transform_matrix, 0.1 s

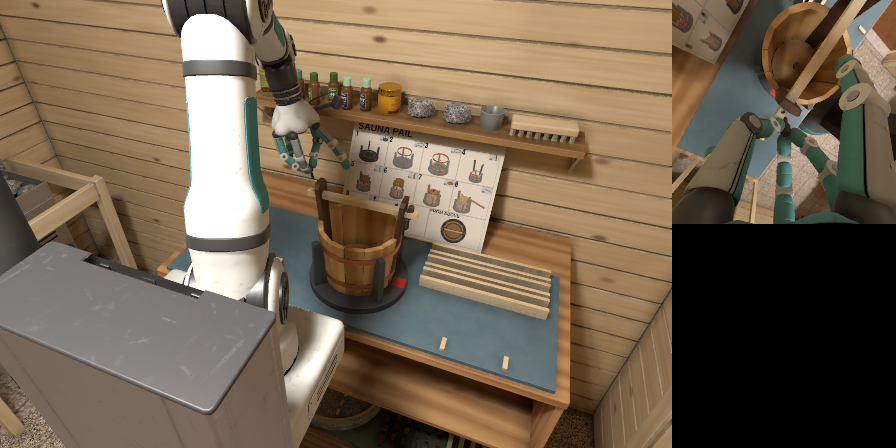R 527 125 313, 0 -24 -97, -95 31 -7, 8, tips 0 -12 146, 89 -29 145, 8 11 146, -6 9 145, -95 -31 143. Base. Camera -260 -272 819, 73 31 -61, 38 -92 -1
matrix: -0.314 -0.949 -0.003 0.527 -0.922 0.305 -0.237 0.125 0.226 -0.072 -0.971 0.313; gripper: 0.008; thumb: 0.000 -0.012 0.146; index: 0.089 -0.029 0.145; middle: 0.008 0.011 0.146; ring: -0.006 0.009 0.145; little: -0.095 -0.031 0.143
base: 0.000 0.000 0.000

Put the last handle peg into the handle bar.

matrix: -0.315 -0.949 -0.001 0.527 -0.921 0.306 -0.240 0.125 0.228 -0.074 -0.971 0.303; gripper: 0.000; thumb: 0.000 -0.007 0.143; index: 0.089 -0.028 0.146; middle: 0.005 0.004 0.143; ring: -0.004 0.007 0.143; little: -0.100 -0.032 0.140
